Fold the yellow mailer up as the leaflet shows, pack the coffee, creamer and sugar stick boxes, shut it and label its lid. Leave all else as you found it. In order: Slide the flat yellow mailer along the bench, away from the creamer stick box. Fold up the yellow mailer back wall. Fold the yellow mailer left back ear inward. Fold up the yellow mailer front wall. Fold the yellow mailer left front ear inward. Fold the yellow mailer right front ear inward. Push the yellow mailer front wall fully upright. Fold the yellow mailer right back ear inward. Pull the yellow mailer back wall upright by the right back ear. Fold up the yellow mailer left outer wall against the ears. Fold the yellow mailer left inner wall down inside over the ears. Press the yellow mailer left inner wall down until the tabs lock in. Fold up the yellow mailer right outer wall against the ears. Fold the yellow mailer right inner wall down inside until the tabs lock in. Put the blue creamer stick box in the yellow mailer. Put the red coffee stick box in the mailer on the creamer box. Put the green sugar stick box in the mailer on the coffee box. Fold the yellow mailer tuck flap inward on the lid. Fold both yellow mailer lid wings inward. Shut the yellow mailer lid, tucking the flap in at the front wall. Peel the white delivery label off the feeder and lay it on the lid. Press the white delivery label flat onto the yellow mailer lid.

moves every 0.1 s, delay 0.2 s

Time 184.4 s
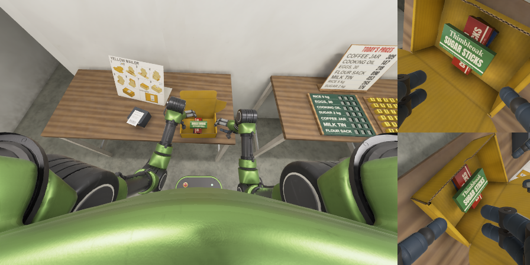C566 R530685344436569535443428539037t500473645i512527646m488527646e554654247 L480685358546581535423556471079t500548645i512452647m488452647e448653263 E500566

R493486536487514536500t500504500i500497500m500497500 L485466499498488463500t500488500i500512500m500512500
R499482539486514536500t500499500i500499500m500499500 L499490515488490459500t500489500i500512500m500512500
R506478539485514536500m500499500 L505503529480491455500t500498500i500502500m500502500
R512475539485514535500 L502504534477491454500t500494499i500505499m500505499
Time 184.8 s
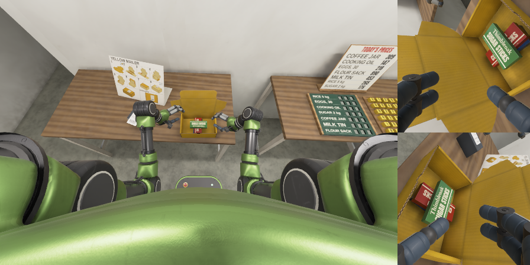C565 R524681353419543540485419556034t500475645i512526647m488526647e555654256 L469667355569553550462585464051t500534646i512465647m488465647e443654254 E500566

R518472537485513534500 L493498534476489454500t500499500i500501500m500501500
R522470535486513532500 L484492533476488454500t500495499i500504499m500504499
R527470532487512531500 L473486533477488454500t500499500i500503500m500503500
R528472529488510528500 L467483532478488456500t500498500i500502500m500502500
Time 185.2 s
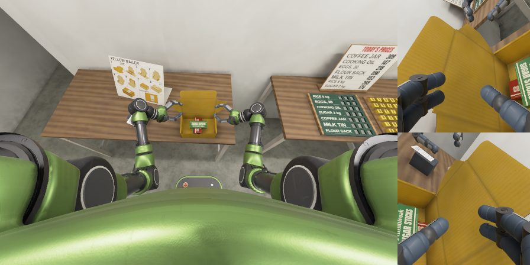C566 R527672366414515549528433569034t500474645i512525646m488525647e559652267 L470667365584523549513579441038t500527645i512472646m488472646e440653265 E500566

R521480520492507520500 L473487523485491469500t500495499i500504499m500504499
L485493512t500499500i500501500m500501500
Lt500501500
Lt500503501
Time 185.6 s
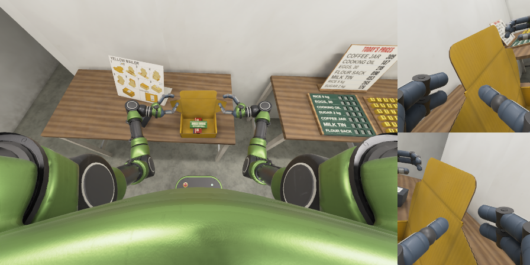C566 R536662377419496558554458572034t500474645i512525646m488525647e563650275 L461662377581495558554545429033t500525645i512474646m488474646e434650275 E500566

hold
hold
hold
hold
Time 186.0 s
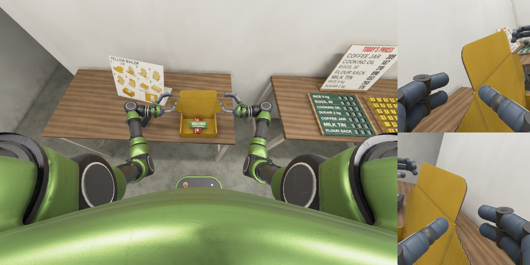C566 R537662378420494560557460572034t500474645i512525646m488525647e563650276 L459662378580493560557541429033t500526645i512475646m488475646e434650276 E500566

hold
R499499499
hold
L500500498500500499500
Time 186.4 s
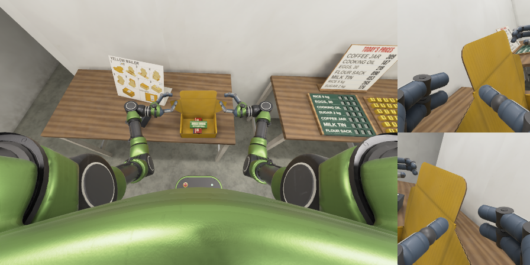C566 R536662378420494560557460572034t500474645i512525646m488525647e563650275 L460662378580493560557541429034t500526645i512475646m488475646e434650276 E500566

hold
hold
L500499499
R492499501500499500500 L508498501500502501500
R478499505500496499500 L522498505500504502500
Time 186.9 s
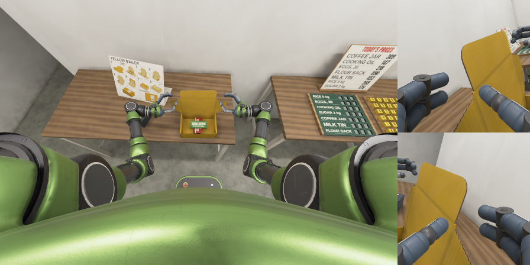C566 R536662378420494560557460572034t500474645i512525646m488525647e563650275 L460662378580492560557541429034t500526645i512475646m488475646e434650276 E500566

R464499508500494498500 L535498508499506503500
R456499511500493497500 L542498510499507504500
R462498508507493492500 L536497508506508508500m500501500
R476495503520492485500 L523495503520509515500
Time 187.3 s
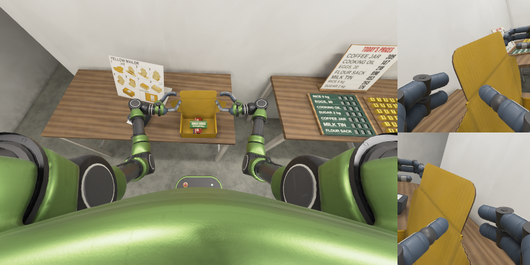C566 R528662380417495556553459574034t500474645i512525646m488525647e562649278 L467662380583494556553541426034t500526645i512475646m488475646e435649278 E500566

R488493497532491479500t500502500i500498500m500498500 L511493497532509521500t500498499i500501500
R495492494539490475500t500505499i500496499m500496499 L505492493539510524500t500493498i500504499m500504499
R496493490541491474500t500506499i500495499m500495499 L503493490541509525500t500497500i500501500m500501500
R497496487541492474500t500506499i500494499m500495499 L503496487541508525500t500493498i500506499m500506499
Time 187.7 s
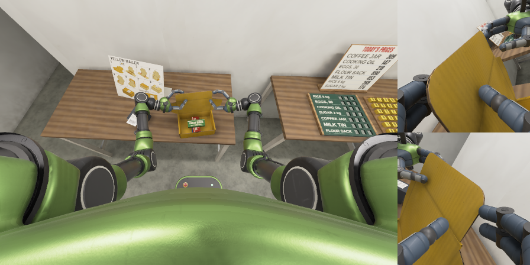C566 R520660380412498547537434566033t500475645i512525646m488524647e560648280 L475660380589498546536567435033t500525645i512475646m488476646e437648281 E500566

R497500482541494475500t500506498i500495499m500495499 L502500483542506525500t500489497i500509498m500509498
R497503478542495476500t500497501i500500501m500502501 L502503478543505524500t500487495i500511497m500510497
R497507473543496476500t500498501m500501501 L502506474543504523500t500483493i500516495m500512496
R497511471543496476500t500501500i500498500m500499500 L502509472544504523500t500486494i500515495m500507497
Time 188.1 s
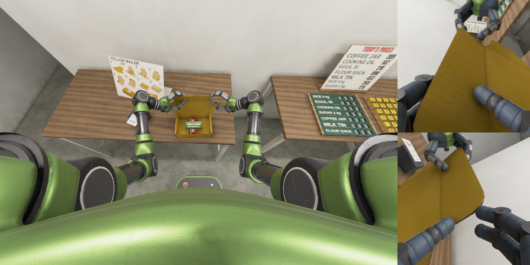C566 R519660376408504539507404526021t500482644i512521645m488519645e559650276 L476660376592504538506596474023t500520644i512477646m488483645e438650276 E500566

R497514470543496476500t500511497i500492499m500492498 L502512471544504523500t500482492i500520493m500508497
R497517471543496476500t500511496i500492498m500491497 L502516471544504524500
R498521473542497475500t500504499i500497500m500497499 L502519472544503524500t500482492i500520493m500505498
R499524476542498475500t500496502i500502501m500503501 L502522476544503524500t500481492i500522493m500507498
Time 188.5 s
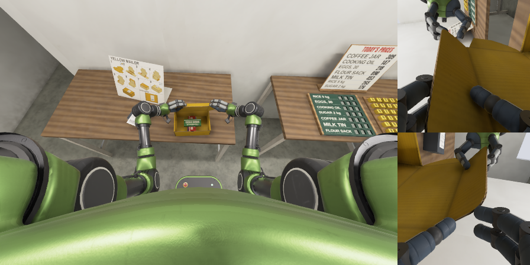C566 R519663367408510538479405475015t500485643i512519645m488516645e556654260 L476664367592511537480595524011t500515642i512480644m488492641e442654260 E500566

R500527482543499476500t500497502i500500501m500501501 L500526483544501524500t500482492i500522492m500507498
R502530490543500477500t500499501 L498530491544500523500t500483493i500524492
R504527496535502481500t500502500i500498500m500498500 L497528496536498519500t500484493i500527489m500506498
R504518500521502488500t500499502i500500501m500500501 L497519499523498512500t500483492
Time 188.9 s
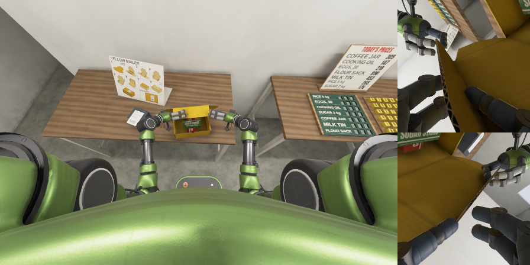C565 R519672361410517541458439433014t500485644i512517645m488516645e553654242 L477671361590517540459562567003t500510640i512481645m488498640e445654243 E500566

R502499502503501499500t500488502i500509501m500510501 L499500502503499502500t500491496i500512496m500504499
R500479505483499509500 L500480505483501492500t500500499i500496501m500501500
R502469510469499517500m500509501 L498469510469501484500t500501499i500494501m500499500
R506470516462500522500 L495470516462499480500t500502499i500494500m500497500
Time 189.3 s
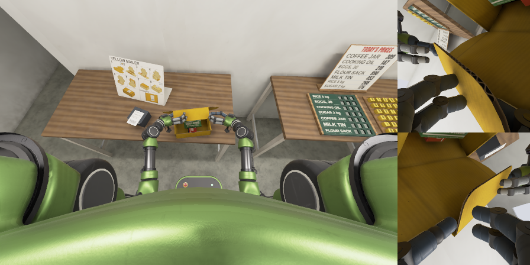C565 R519676361413517546452459423022t500480645i512520646m488519646e553653236 L476676361588517545453541578002t500511642i512486645m488497640e445653236 E500566

R509476519460502523500 L491476519460498478500t500502499i500495500m500495500
R512480521461503523500 L489480521461497478500t500506500i500493500m500488502
R523484517468503519500 L477484518468497482500t500509502i500493500m500485504
R541490511479502512500 L459489512480498489500t500511503i500493501m500485505
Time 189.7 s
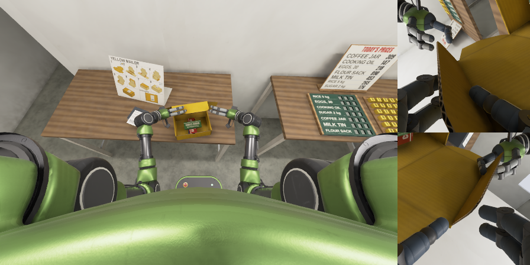C565 R521667366409513539467420450034t500474646i512525646m488525647e554654248 L474667366591513539467580550012t500515642i512478646m488494640e444654248 E500566

R544494505 L455495505491500495500t500511504i500496501m500489504
R531497501 L469497501t500509503i500501501
Li500504500m500496501
L497499499500500500500
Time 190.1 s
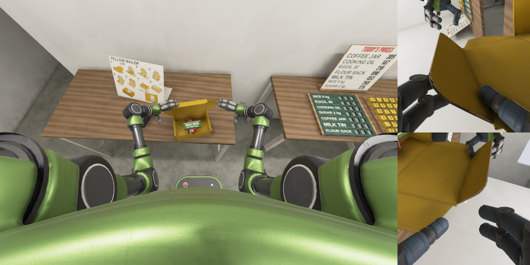C566 R533663370408510539478407472034t500474646i512525646m488525647e557654260 L462663370592510538478593529036t500528646i512471647m488478645e440654261 E500566

Lt500501500
Lt500499500
R501500500501499498500 L499500500501501502500
R504501502508493490500 L496501502508507510500t500498500
R507503504516487480500 L493503505516513520500t500497499
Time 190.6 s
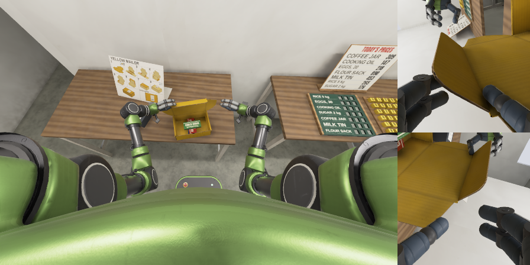C565 R535663370408510539478407472034t500474646i512525646m488525647e558654261 L460663370592510538478593529038t500531647i512474647m488476646e439653262 E500566

R509504507522482473500 L491504507523518527500t500497499
R510505508524480470500 L490505508525519530500
R510504508525480469500 L489504508526520531500t500498500i500501500
R510504507525480469500 L489504507525520531500t500499500
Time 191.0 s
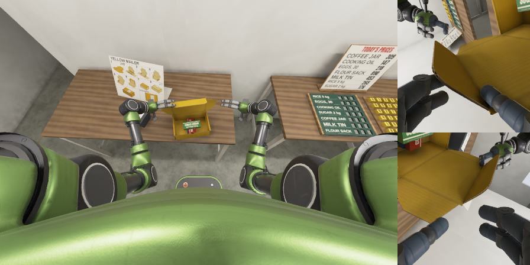C565 R537664371407522530466417455034t500474646i512525646m488525647e559653265 L459664371593522529467583546035t500527646i512474647m488476646e438653266 E500566

R509504506525480469500 L490504507525520531500i500502500
R509504506525480469500 L491505506525520531500i500503499
R509505506525480469500 L491505506526520531500
R509505506525480469500 L491504506526520531500i500504499
